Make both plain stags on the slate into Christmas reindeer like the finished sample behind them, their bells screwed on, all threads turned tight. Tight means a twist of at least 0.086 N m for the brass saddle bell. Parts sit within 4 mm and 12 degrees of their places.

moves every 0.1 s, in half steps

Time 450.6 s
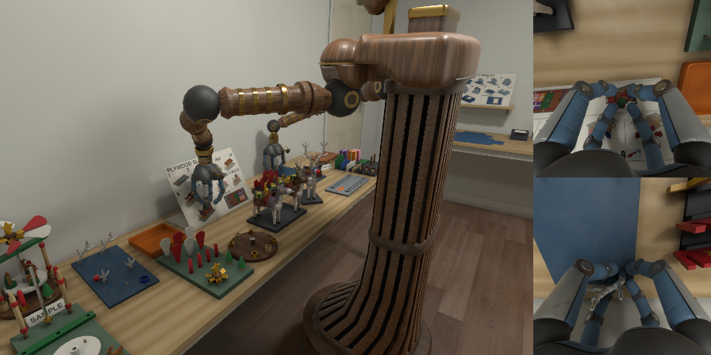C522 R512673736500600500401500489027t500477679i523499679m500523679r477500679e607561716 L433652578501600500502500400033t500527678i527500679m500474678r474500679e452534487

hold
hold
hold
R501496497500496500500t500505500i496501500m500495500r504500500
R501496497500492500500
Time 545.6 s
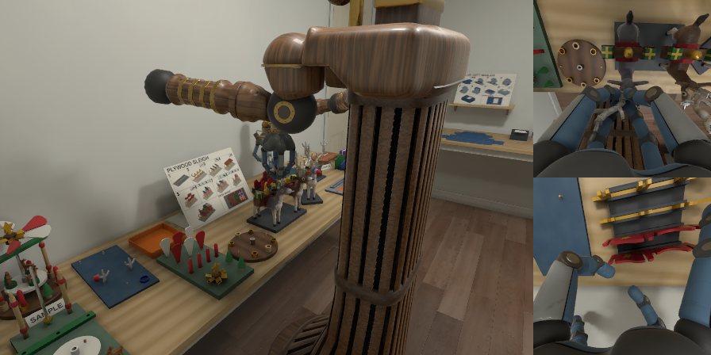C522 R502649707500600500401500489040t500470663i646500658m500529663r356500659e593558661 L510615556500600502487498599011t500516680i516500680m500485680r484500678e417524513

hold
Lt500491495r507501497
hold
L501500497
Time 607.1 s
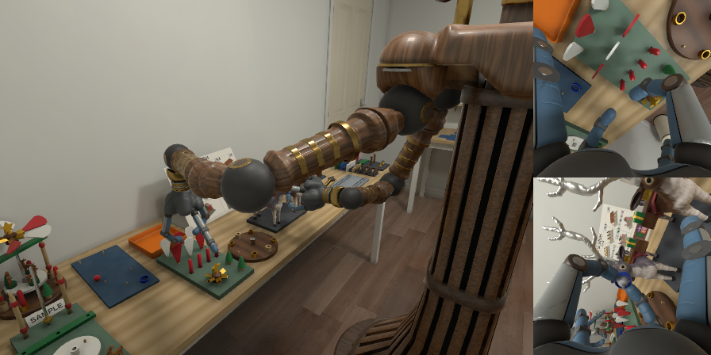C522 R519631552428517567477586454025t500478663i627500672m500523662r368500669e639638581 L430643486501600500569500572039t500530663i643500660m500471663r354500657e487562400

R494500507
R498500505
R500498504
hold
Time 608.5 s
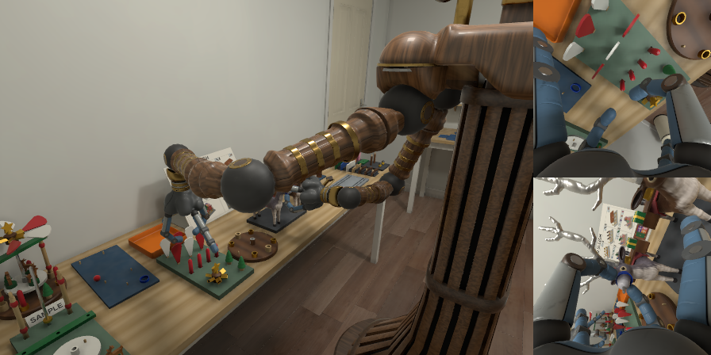C522 R518631553428517567477586454031t500475662i627500672m500526662r369500670e639638581 L430643486501600500569500572039t500530663i643500660m500471663r354500657e487562400

Rt500495500i513500491r490500492
Rt500496500i515500489r490500492
Ri511500491
Ri507500494r494500495
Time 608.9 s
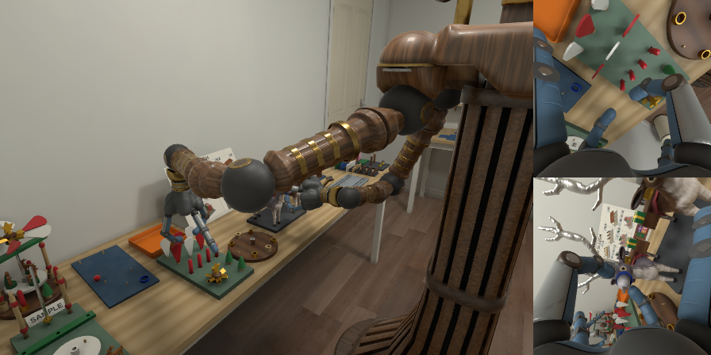C522 R518631553428517567477586454039t500471662i640500663m500529663r363500666e639638581 L430643486501600500569500572039t500530663i643500660m500471663r354500657e487562400

Ri504500496r495500496
R515502493497500499500i503500498r495500496
R535506484495500498500r495500496
R547520488490502492500r495500495
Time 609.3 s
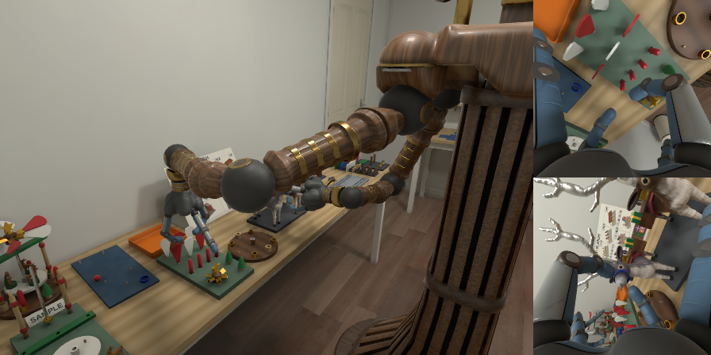C522 R520631552428518567478585453040t500470662i646500657m500529663r359500662e640638582 L430643486501600500569500572039t500530663i643500660m500471663r354500657e487562400

R550542504479502483500r496500496
R550560515473502479500r496500496
R553568520470504476500e539498520
R555568524469504475500e543496522
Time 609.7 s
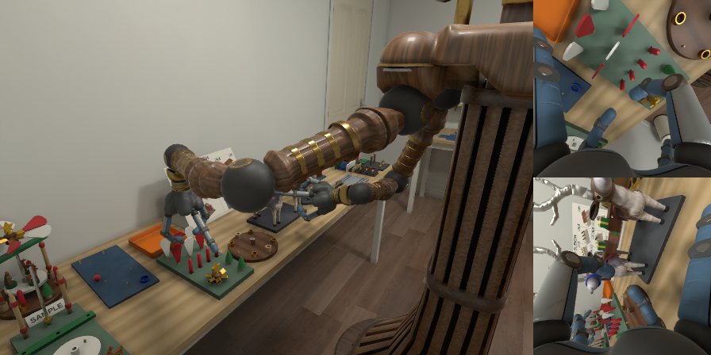C522 R532645554433540562489578438040t500470662i646500658m500529663r358500661e647637587 L430643486501600500569500572039t500530663i643500660m500471663r354500657e487562400

R556562527469504475500e544490530
R559554535469502475500e548484540
R562546545467502475500e557478549
R567536556467502475500r495500496e566472554
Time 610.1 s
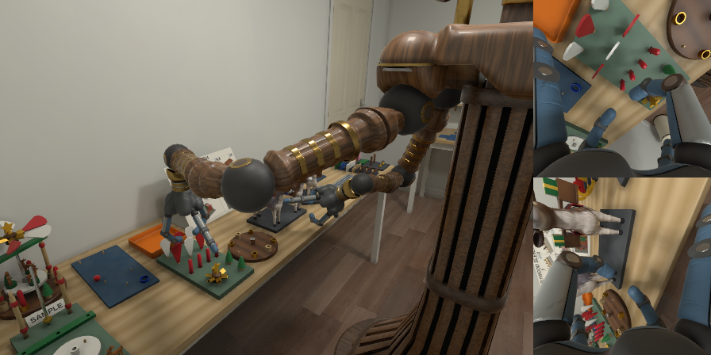C522 R543657560441562553500565424040t500470662i646500658m500529663r358500661e658633597 L430643486501600500569500572039t500530663i643500660m500471663r354500657e487562400

R573526566469500475500e576464558
R577516573469500475500e584458556
R577506579470500476500r499500499e589452552
R578502581470500476500e593448546
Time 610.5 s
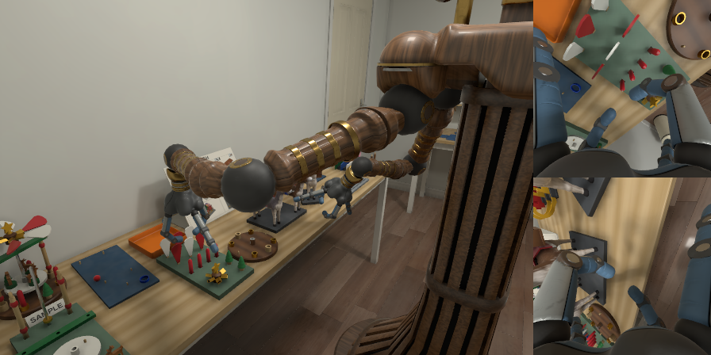C522 R562663576456583534510542410040t500470662i646500658m500529663r353500657e677623610 L430643486501600500569500572039t500530663i643500660m500471663r354500657e487562400

R579500583470500478500e592444538
R577500584470500478500e586442531
R577500584470500478500e578442527
R575500585471502480500e571446521
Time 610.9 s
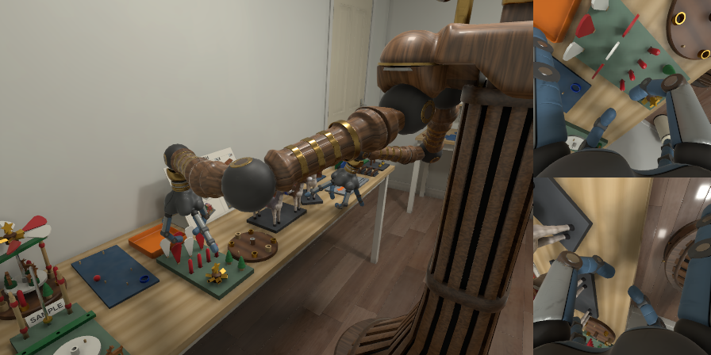C522 R577664591469594516515522404040t500470662i646500658m500529663r353500657e697610617 L430643486501600500569500572039t500530663i643500660m500471663r354500657e488562400

R575502585472508482500e562454512
R575504585475518483500e555464501
R575508585477530484500e546478490
R573510584480542485500e539492480
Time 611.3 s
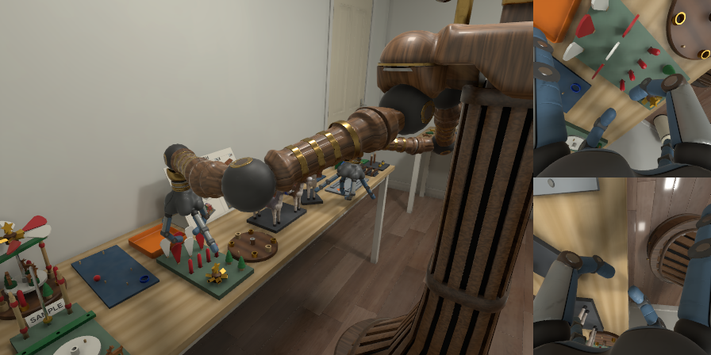C522 R596665611484599498503498400040t500470662i646500658m500529663r353500657e711602617 L430643486501600500569500572039t500530663i643500660m500471663r354500657e487562400

R571512584485556487500e533502472
R562510584489564490500e523512468
R549502585491568491500e514496492
R532490586492570493500e503482516
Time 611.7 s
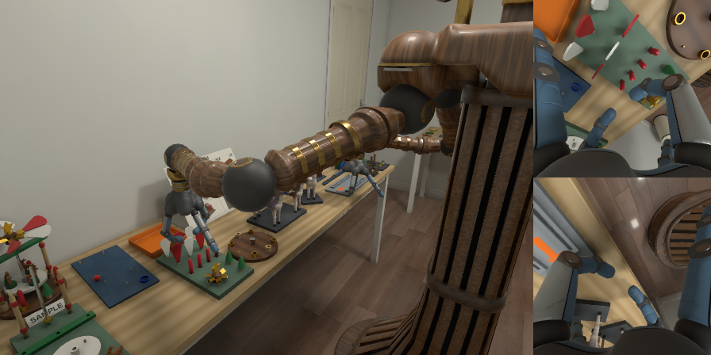C522 R608667627489599493463489408040t500470662i646500658m500529663r353500657e718602611 L430643486501600500569500572039t500530663i643500660m500471663r354500657e487562400

R514476590496570495500e488492518
R497464591497570497500
R481452590498570501500
R471452587501570502500
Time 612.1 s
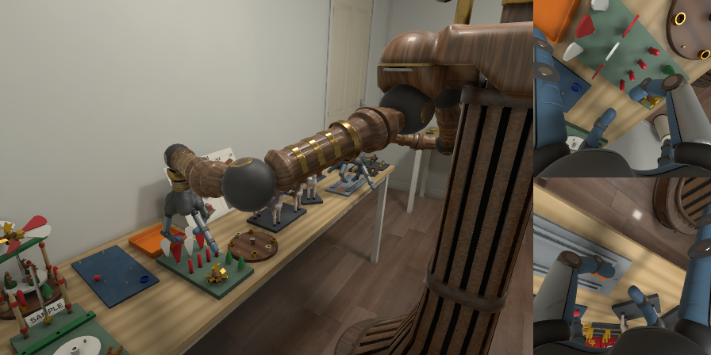C522 R609659650488599494416487447040t500470662i646500658m500529663r353500657e713603615 L430643486501600500569500572039t500530663i643500660m500471663r354500657e487562400

R468460589502568504500
R464474591503568507500
R461490590504566509500
R454506589505564511500
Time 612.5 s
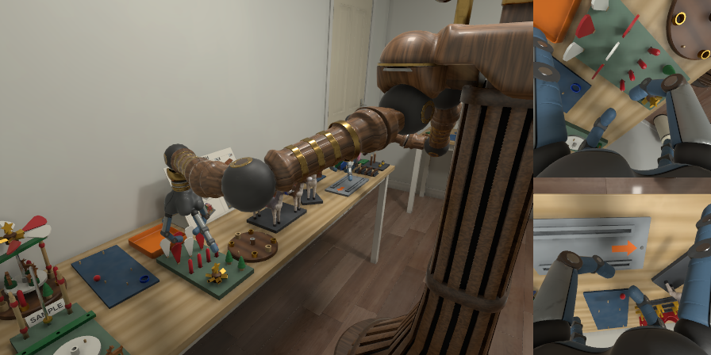C522 R600654670483599502402483496040t500470662i646500658m500529663r353500657e702605619 L430643486501600500569500572039t500530663i643500660m500471663r354500657e487562400

R449518586507564510500e439514516
R437524579504562505500e434488538
R419524565498556496500e421448573
R412518548492546488500e406416593
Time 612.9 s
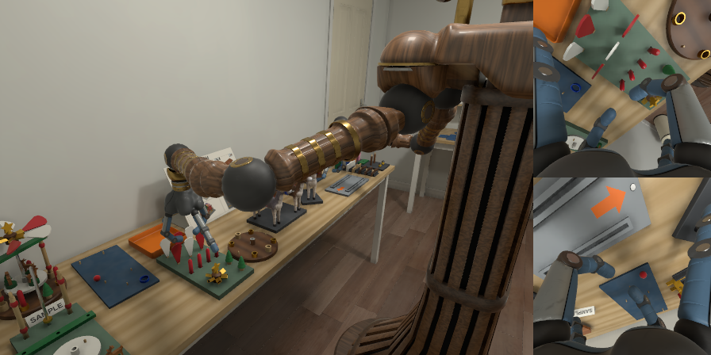C522 R586659688484598509411482542040t500470662i646500658m500529663r353500657e687602629 L430643486501600499569500572039t500530663i643500660m500471663r354500657e488562400

R413512530488534483500e391406589
R420508518488524483500e384426563
R439510510490516487500e398460532
R460512505494512492500e424484512
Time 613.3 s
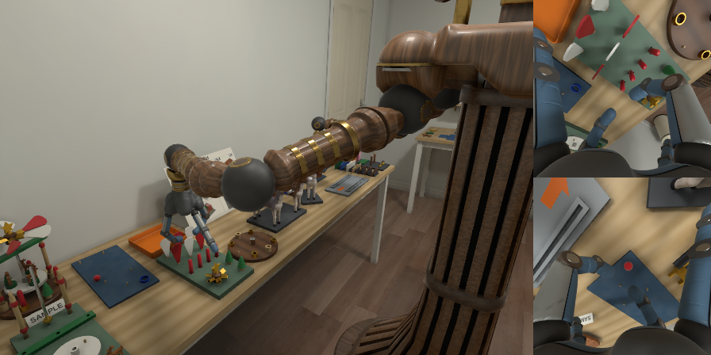C522 R570662693498600501421498561040t500470662i646500658m500529663r354500657e664587643 L430643486501600499569500572039t500530663i643500660m500471663r354500657e488562400

R483508501
R497502499500500500500
hold
hold
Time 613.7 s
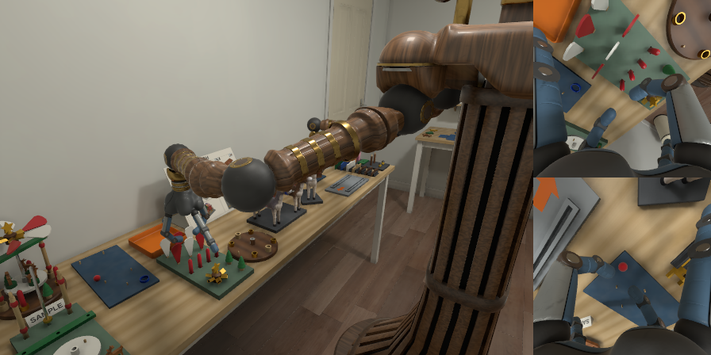C522 R567663693500600500422500563040t500470662i646500658m500529663r354500657e659586643 L430643486501600500569500572039t500530663i643500660m500471663r354500657e488562400

hold
hold
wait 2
R501500497
hold
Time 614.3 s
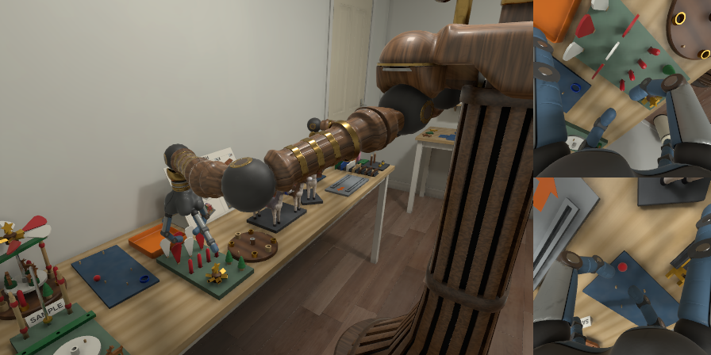C522 R567663693500600500422500563040t500470662i646500658m500529663r354500657e659586643 L430643486501600500569500572039t500530663i643500660m500471663r354500657e488562400

hold
R500518500
R501538502
R502548499
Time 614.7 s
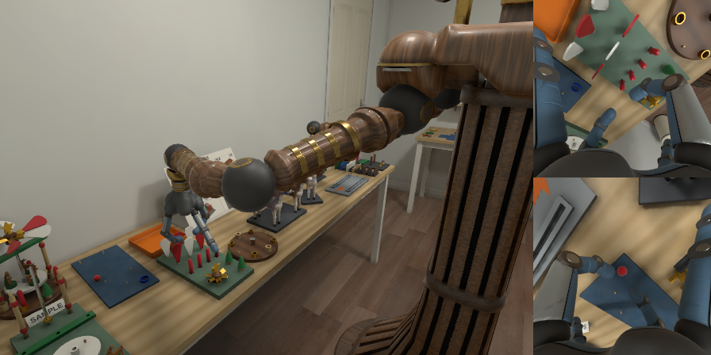C522 R567669693500600500422500563040t500470662i646500658m500529663r354500657e658588642 L430643486501600500569500572039t500530663i643500660m500471663r354500657e488562400

R502548499
R502540499
R502528499
R502514499
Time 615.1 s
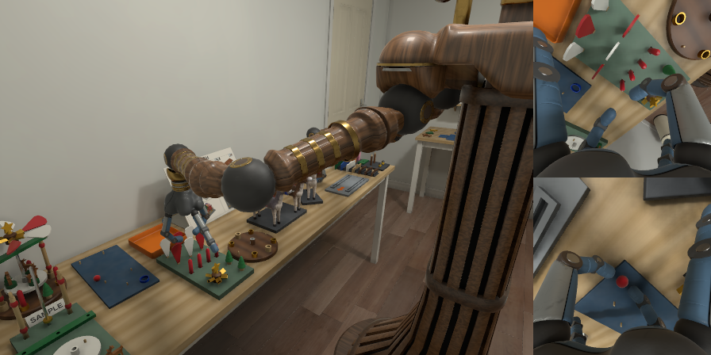C522 R567677693500600500422500563040t500470662i646500658m500529663r354500657e656592640 L430643486501600500569500572039t500530663i643500660m500471663r354500657e488562400

hold
R502498499
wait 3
Rt500505500m500495500
hold
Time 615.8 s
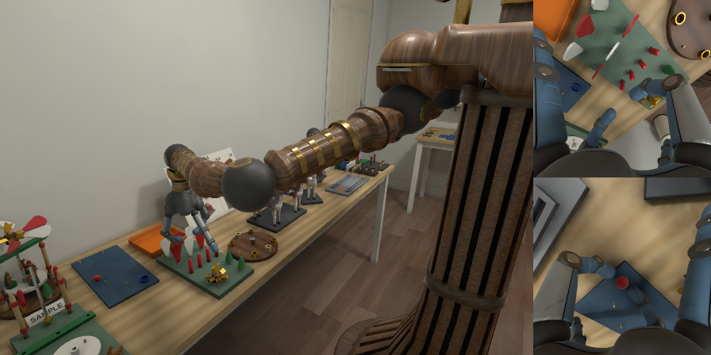C522 R567677693500600500422500563038t500471662i646500658m500529663r354500657e656592640 L430643486501600500569500572039t500530663i643500660m500471663r354500657e488562400

Rm500495500
Rt500504500m500495500
Rt500504500m500495500
Rt500504500m500495500
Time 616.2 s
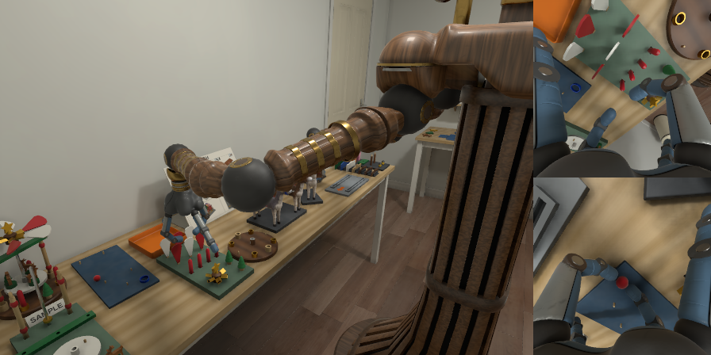C522 R567677693500600500422500563025t500477662i646500658m500522663r354500657e656592640 L430643486501600500569500572039t500530663i643500660m500471663r354500657e488562400

Rt500504501m500495500
Rt500504501m500495500
Rt500505500m500495500
Rt500501499m500499499
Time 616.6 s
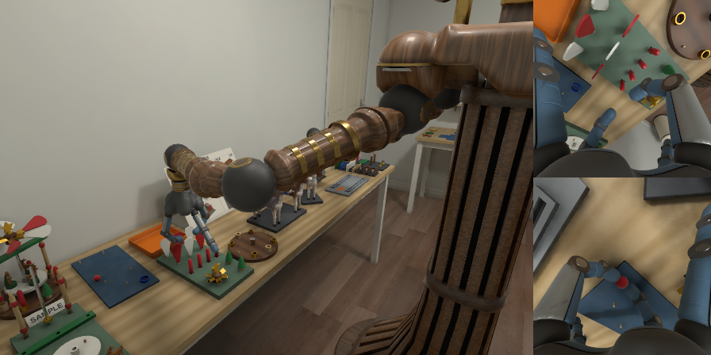C522 R567677693500600500422500563017t500482664i646500658m500518664r354500657e656592640 L430643486501600500569500572039t500530663i643500660m500471663r354500657e488562400

Rt500502498i499500501m500496497r503500502
Ri495500504m500495496r506500506
Rt500503498i493500506r508500506
Ri493500506r508500506
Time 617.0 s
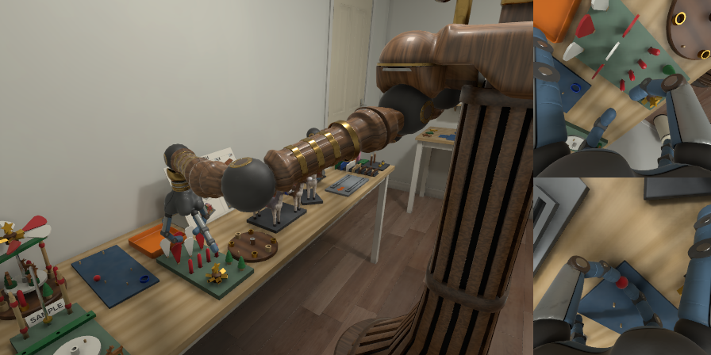C522 R567677693500600500422500563016t500482663i641500662m500517663r359500662e656592640 L430643486501600500569500572039t500530663i643500660m500471663r354500657e488562400

R504486500i492500506r508500506e495486509
R509464500497500499500i495500504r508500505
R529448507493498494500r507500505
R558448511484492489500i498500502r507500504
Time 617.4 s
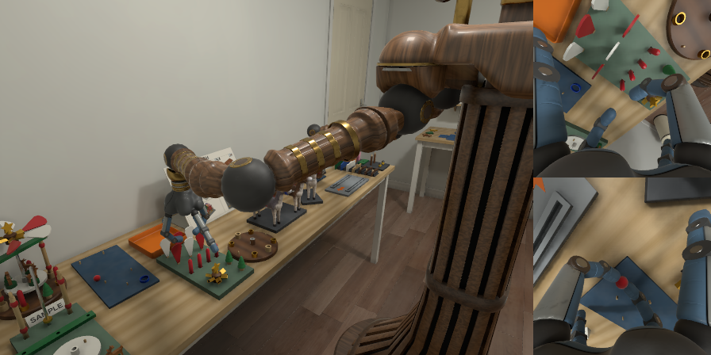C522 R569671693502600498422503562015t500482663i635500667m500517663r369500668e658588642 L430643486501600500569500572039t500530663i643500660m500471663r354500657e488562400

R579450515479488487500i499500500r505500503
R592454514475484487500
R593458498475474489500
R588458471477460493500e543476509
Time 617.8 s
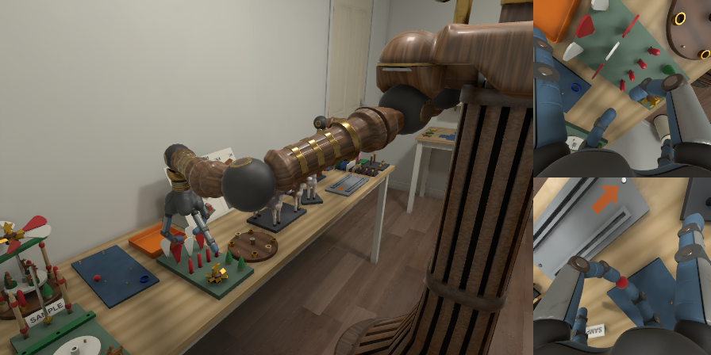C522 R588661695511598483415519549015t500482663i629500671m500517663r373500671e664582645 L430643486501600500569500572039t500530663i643500660m500471663r354500657e488562400

R573460443481448502500e562488501
R554462421487440510500e577488496
R541470405489434516500e581482494
R532474400488434518500e575484491
